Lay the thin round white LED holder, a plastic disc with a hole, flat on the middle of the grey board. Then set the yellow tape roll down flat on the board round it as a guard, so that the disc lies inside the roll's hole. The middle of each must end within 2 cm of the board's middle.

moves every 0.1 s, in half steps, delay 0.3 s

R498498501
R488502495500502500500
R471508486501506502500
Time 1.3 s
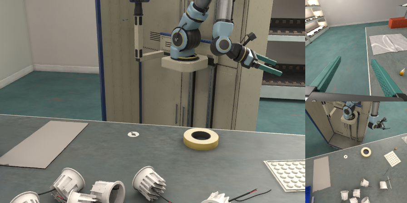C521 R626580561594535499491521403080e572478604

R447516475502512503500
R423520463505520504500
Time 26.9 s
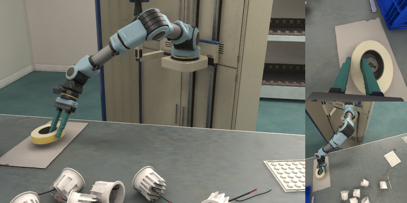C521 R405637522470579447413500549027e499537557

R490520503
R495516503
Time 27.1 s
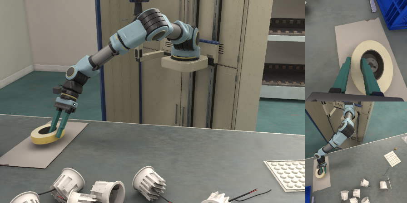C521 R404637523470579447413500549027e498537558

R499512503e500516496
hold
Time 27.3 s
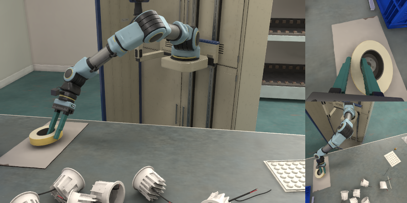C521 R402640523470579447413500549027e496539558

hold
hold
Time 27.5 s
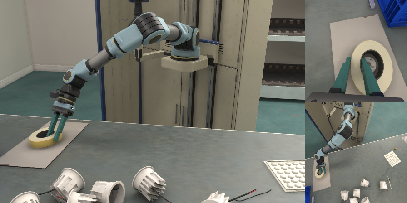C521 R401642524470579447413500549027e495541558

R501500502500500500510
R501498502500500500508
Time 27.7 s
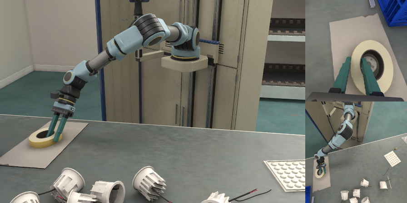C521 R401642524470579447413500549027e496542558

R502496499
R505496497
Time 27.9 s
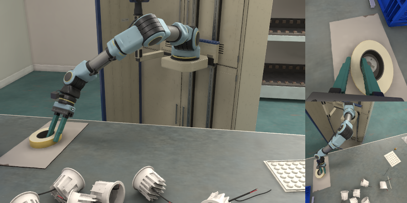C521 R401642524470579447413500549027e496542558

R510498497
R510498497
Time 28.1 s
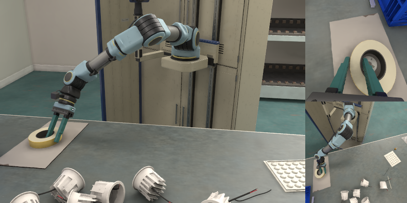C521 R401643524470579447413500549035e496542558

R510498497
R507498496
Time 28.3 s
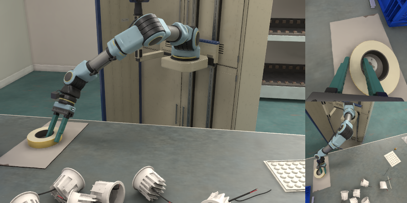C521 R402642523470579447413500549035e496542557

R505498497
hold
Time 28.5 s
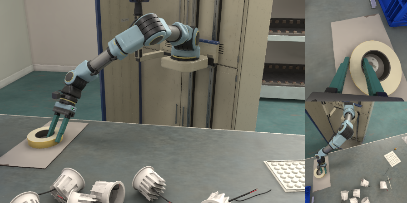C521 R403642523470579447413500549036e497541557

hold
hold
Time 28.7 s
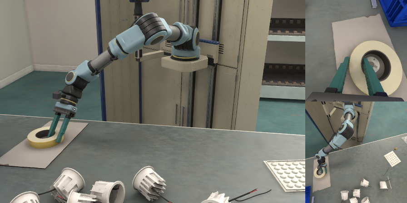C521 R403642523470579447413500549036e497541557

R501500502500500500514
hold
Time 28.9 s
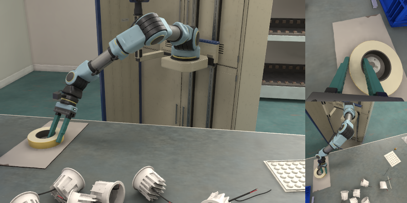C521 R404642522470579447413500549035e498541557

hold
hold
R501486502
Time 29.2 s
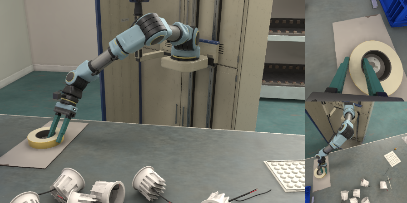C521 R404642522470579447413500549038e498541557

R503468505
R506446510498500501531
